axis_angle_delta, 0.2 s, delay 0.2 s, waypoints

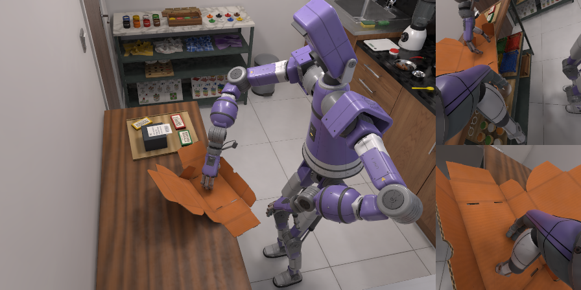R 450 -35 860, -4 -7 -100, 52 85 -9, 59, tips 15 9 125, 21 83 125, 4 84 125, -12 85 121. L 218 248 904, -7 11 -99, -56 82 13, 96, tips 15 12 123, 21 -105 125, 4 -106 126, -13 -107 122. Base. Camera 668 978 2030, -17 -72 -67, -98 20 2

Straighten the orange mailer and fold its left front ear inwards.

right position: -0.1 -0.2 -0.6; rotation: -0.86 0.47 -0.19 0.3; gripper: 6.0; thumb: 0.0 0.0 0.0; index: 0.0 0.1 0.0; middle: 0.0 0.1 0.0; ring: 0.0 0.0 0.0
left position: -0.7 0.4 -0.3; rotation: 0.54 0.81 0.24 0.3; thumb: 0.1 0.0 0.0; index: 0.0 -0.2 -0.1; middle: 0.0 0.0 0.1; ring: 0.0 0.0 0.0
base: 0.0 0.0 0.1
